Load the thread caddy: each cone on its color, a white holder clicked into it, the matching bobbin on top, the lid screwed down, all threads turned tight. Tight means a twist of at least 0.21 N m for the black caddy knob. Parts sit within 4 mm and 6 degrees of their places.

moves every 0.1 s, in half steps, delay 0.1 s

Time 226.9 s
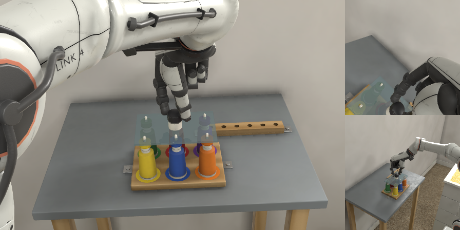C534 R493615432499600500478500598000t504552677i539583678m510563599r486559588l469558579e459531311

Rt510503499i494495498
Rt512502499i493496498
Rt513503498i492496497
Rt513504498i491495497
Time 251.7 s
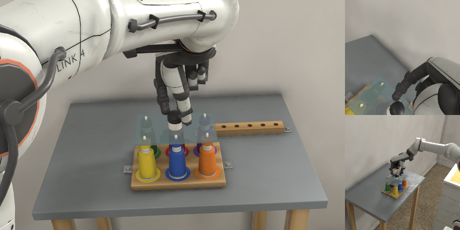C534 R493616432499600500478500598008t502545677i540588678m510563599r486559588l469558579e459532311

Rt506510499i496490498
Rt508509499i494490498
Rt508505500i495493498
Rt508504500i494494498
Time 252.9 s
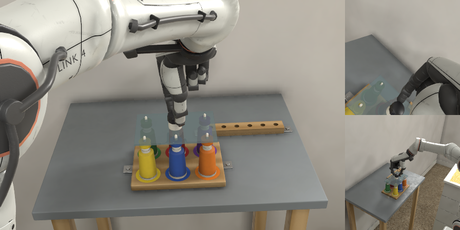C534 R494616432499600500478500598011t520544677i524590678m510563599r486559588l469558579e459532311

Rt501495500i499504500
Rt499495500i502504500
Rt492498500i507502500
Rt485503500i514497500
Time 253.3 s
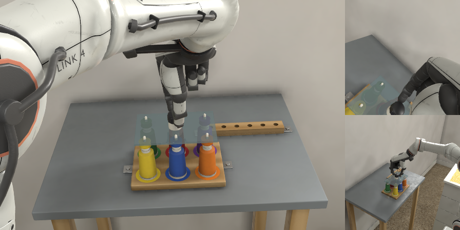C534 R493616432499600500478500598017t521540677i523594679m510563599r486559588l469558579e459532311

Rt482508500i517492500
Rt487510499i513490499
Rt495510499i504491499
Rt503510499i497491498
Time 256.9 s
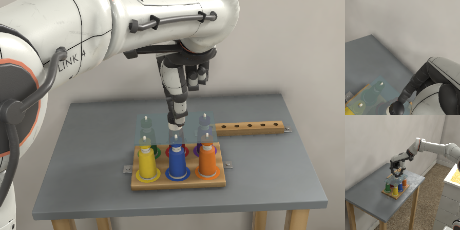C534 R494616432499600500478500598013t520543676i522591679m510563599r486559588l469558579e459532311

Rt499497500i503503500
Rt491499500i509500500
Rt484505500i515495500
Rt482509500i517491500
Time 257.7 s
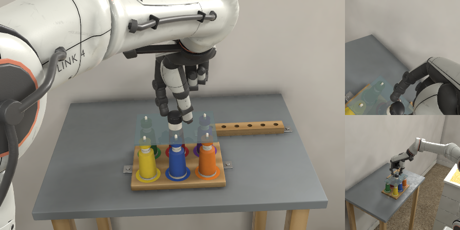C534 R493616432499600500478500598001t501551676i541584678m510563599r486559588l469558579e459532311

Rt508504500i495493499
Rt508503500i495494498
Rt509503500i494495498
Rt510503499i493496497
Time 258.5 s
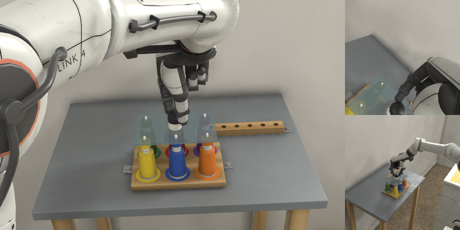C534 R493616432499600500478500598008t513546676i529589678m510563599r486559588l469558579e459532311

Rt509507498
Rt504498500i497501500
Rt502495500i499504500
Rt500495500i500504500
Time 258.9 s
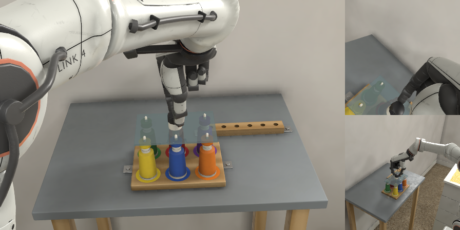C534 R493616432499600500478500598012t520543677i522591679m510563599r486559588l469558579e459532311

Rt494497500i506502500
Rt486502500i513498500
Rt482508500i517493500
Rt485510500i515491500
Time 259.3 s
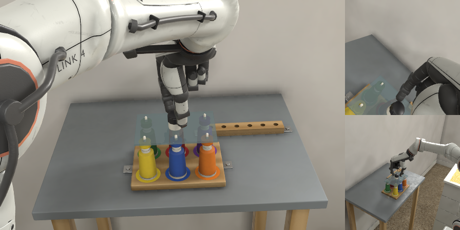C534 R493616432499600500478500598016t511540677i531593679m510563599r486559588l469558579e459532311

Rt493510500i506491499
Rt502510499i498491498
Rt507510499i494490498
Rt509506500i495493499
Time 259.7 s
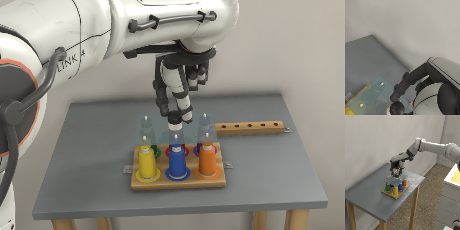C534 R493616432499600500478500598000t502553676i540583678m510563599r486559588l469558579e459532311

Rt508503500i496494498
R500500498t509503500i495495498
Rt510502499i494496497
Rt511502499i492496498
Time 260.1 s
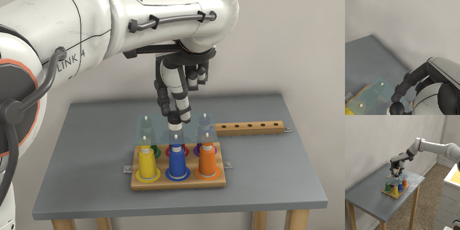C534 R493616432499600500478500598001t505551677i537584679m510563599r486559588l469558579e459532311

Rt513503498i492495497
Rt513504498i491494497
Rt513506498i492493497
Rt511508498i494492498
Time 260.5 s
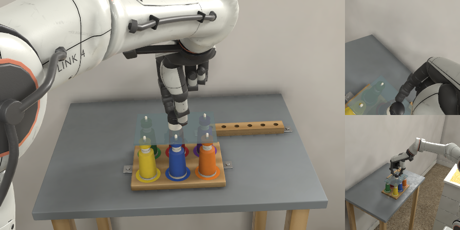C534 R493616432499600500478500598010t514545676i527589678m510563599r486559588l469558579e459532311

Rt506499500i496500500
Rt505497500i499503500
Rt504495500i500504500
Rt498497500i504503500
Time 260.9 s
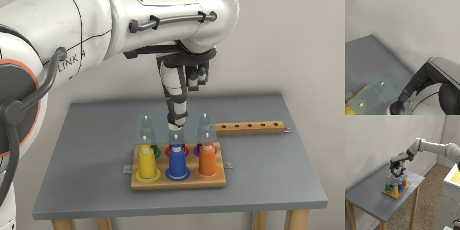C534 R493616432499600500478500598014t520542677i522592678m510563599r486559588l469558579e459532311

Rt489500500i510500500
Rt483506500i516495500
Rt482510500i516491500
Rt490510499i510491499
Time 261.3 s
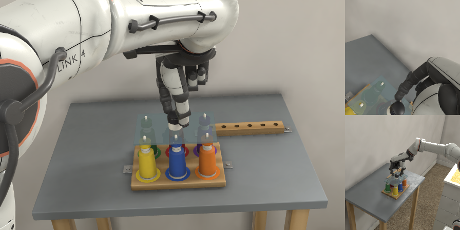C534 R493616432499600500478500598013t508542677i535591679m510563599r486559588l469558579e459532311

Rt499510499i501491498
Rt506510499i495491498
Rt508509499i494491498
Rt508504500i496494499
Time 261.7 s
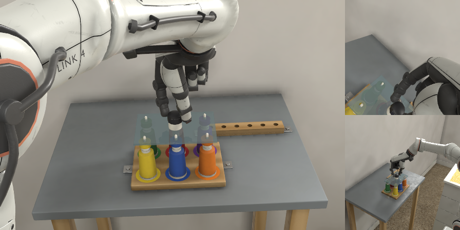C534 R493616432499600500478500598000t503552676i540583678m510563599r486559588l469558579e459532311

Rt508503500i495495498
Rt509503500i494495498
Rt511502499i493496498
Rt513502499i492496498
Rt515503499i492496498
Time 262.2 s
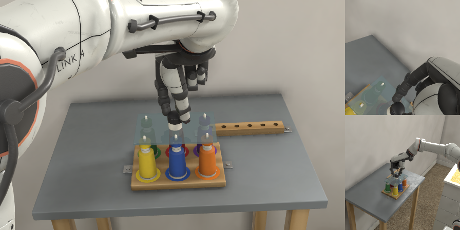C534 R493616432499600500478500598002t505550676i535585678m510563599r486559588l469558579e459532311

Rt515504499i492495498
Rt514505498i493493497
hold
Rt508504499i498494498
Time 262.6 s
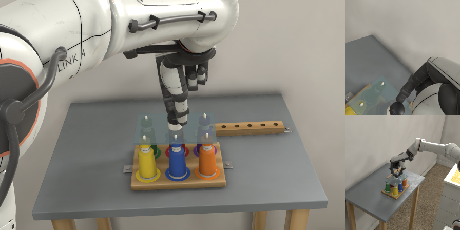C534 R493616432499600500478500598009t514545676i525590679m510563599r486559588l469558579e459532311

Rt506499500i499500499
Rt506495501i499505500
hold
hold
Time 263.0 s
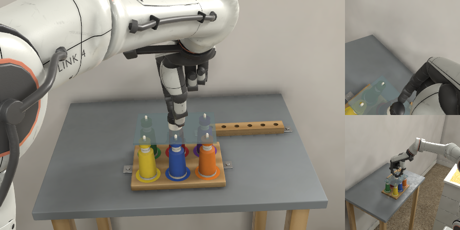C534 R493616432499600500478500598014t520542676i522592678m510563599r486559588l469558579e459532311

hold
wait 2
Rm500500503r500499502l500500501
Rt500499500i499500500m499500503r500500503l501498504
Rm499500503r500500503l501498504
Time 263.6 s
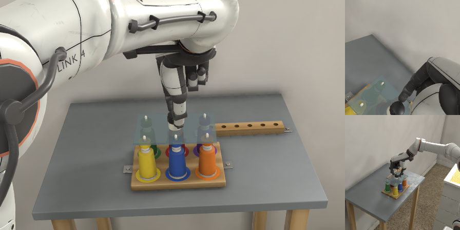C534 R493616432499600500478500598018t521539677i522595678m510563600r486558589l469558580e459532311

Rt500498500i499501500m499500502r500499502l500500501
Rt500488502i499513502m500500502r500499502
Rt500475503i499525503m500500502l500501499
Rt500459501i499537501m500500502r500499502l501500501
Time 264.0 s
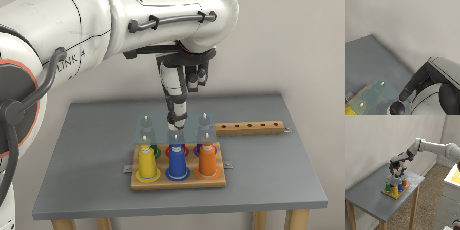C534 R493616432499600500478500598028t521533678i521602680m509563603r486557592l469557582e459532311

Rt500458497i500538496m500499502
Rt500471496i501525496r500500501l501499502
Rt500485496i501515496
hold
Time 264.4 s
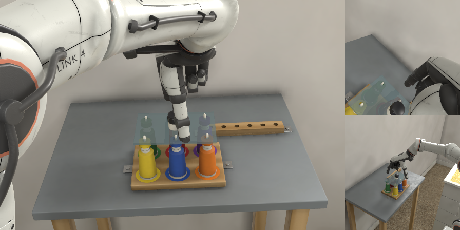C534 R493616432499600500478500598094t521487676i521645677m509562605r486557594l470556584e459532311

hold
Rt500504501i500498501
R502502500502500498500t500510502i500488502
R504504502t500515502i500482502
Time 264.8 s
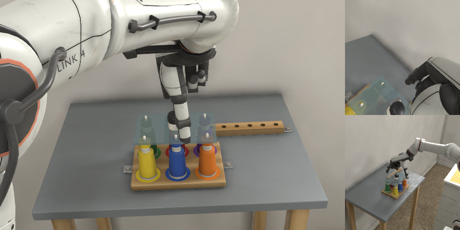C534 R493616432499600500478500598096t521487676i521647677m509562605r486557594l470556584e459532311

Rt500514501
R500500500500498500500t500510500i500490500
R500498498502494500500t500508499i500490499
R500498498502492500500t500509500i500489500
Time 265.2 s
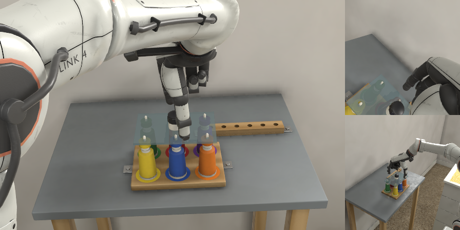C534 R494617433500600501477499597070t521503677i521628678m509562605r486557594l470556584e459532311

R500498498500488500500t500510500i500489500
R500498498500486500500t500511500i500487494
R500498500500484500500t500509500i500488489
R500498498500484502500t500508497i501488482
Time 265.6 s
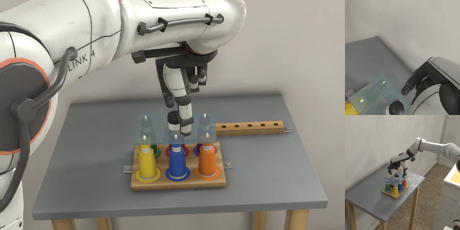C534 R494617433500600502468498595049t521515677i521611675m509562605r486557594l470556584e461532313

R500500500500484502500t500508491i502490484
R498498500500482500500t501510483i501497491
R498498498500480500500t501508484i501497496
R500498498500482500500i500498499
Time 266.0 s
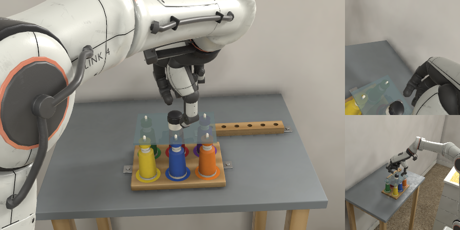C534 R494617433499600502456498590032t523528665i523601657m509562605r486557594l470556584e463534316

R500498498500482500500t501504493
R500500498498484502500t501504496
R500500498498484502500
R500498500500486500500t500503499
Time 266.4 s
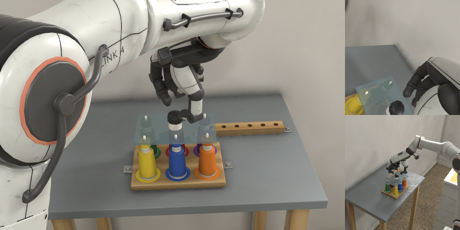C534 R494617433499600501444499583025t523533655i524598656m509562605r486557594l470556584e465535319

R498498500500488500500t499499501i500498499r500500499
R498498498500490500500t500499500i500499500
R500500498500494500500t501501500i500501500
R500502498500496500500t501502499i500501500
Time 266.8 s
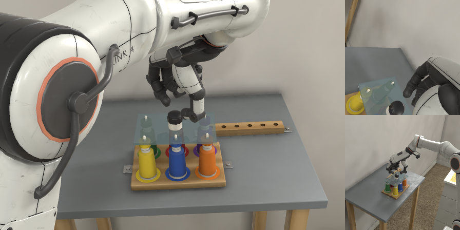C534 R494617433499600501437498578024t523533655i524597656m509562605r486557594l470556584e467537322

R500506498
R498508498
R498510498
R498510498
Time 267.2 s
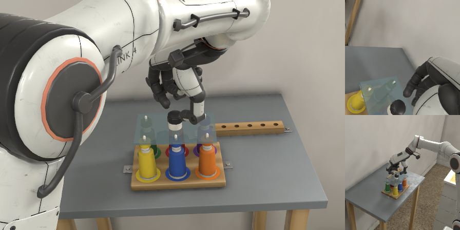C534 R494619433499600501436499577023t524535654i524598656m509562605r486557593l470556584e468537322

R500510498
R500510498
R500510498
R498510498
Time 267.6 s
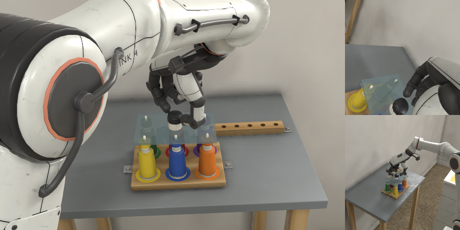C534 R494622433499600501436499577023t524535654i524598656m509562605r486557593l470556584e468537323

R498506498
R500502498
R500500498
hold
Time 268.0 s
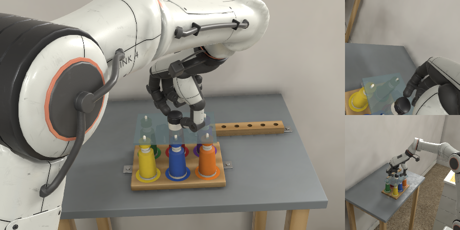C534 R494623433499600501436499577023t524535654i524598656m509562605r486557593l470556584e468537323

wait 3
Rt500505500i500496500
hold
Ri500496500
Rt500502500i500496500
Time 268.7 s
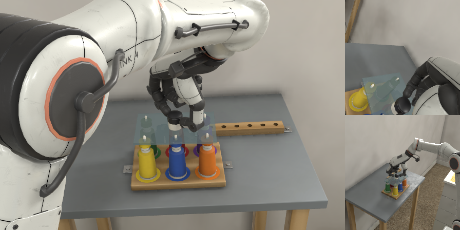C534 R494623433499600501436499577018t524539654i524595656m509562605r486557593l470556584e468537323

Rt500502500i500496500
Ri500495500
Rt500503500i500495500
Rt500498500i500495500
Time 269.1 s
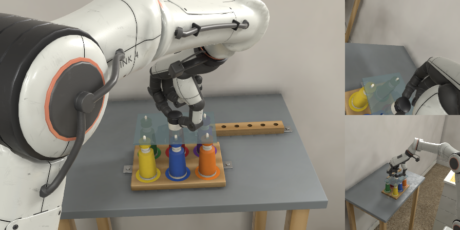C534 R494623433499600501436499577013t524541655i525591656m509561605r486557593l470556584e468537323

Rt501506497i501494497m500500498r500500499l500500499
Rt502514494i503487493m500500496r500500496l500500496
Rt503521491i504481489m500500495l501501496
Rt502519492i503482491m500500495r500500496l501501496
Rt502520492i503480491m500500495r500500496l501501497
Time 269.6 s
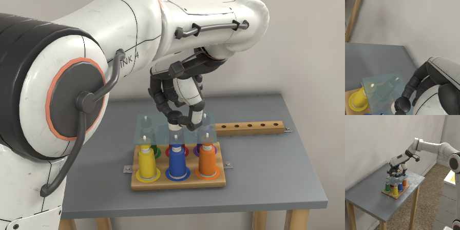C534 R494623433499600501436499577010t525543653i525588655m509561601r486557590l470556580e468537323

Rm500500496r500500496l501501497
Rm500500496r500501496l500501497
Rm500500496r500501496l500501497
R500496498500504500500
